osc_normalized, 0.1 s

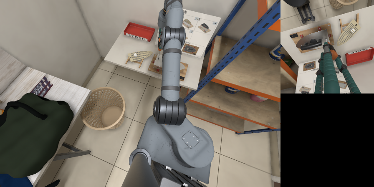R 628 278 224, 0 0 -100, -47 88 0, 38. Base. Camera -5 190 810, 37 14 -92, 36 -93 0

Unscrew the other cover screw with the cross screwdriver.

[0.004, -0.002, -0.001, 0.001, -0.005, 0.317, 0.62, 0.000, 0.000, 0.000]
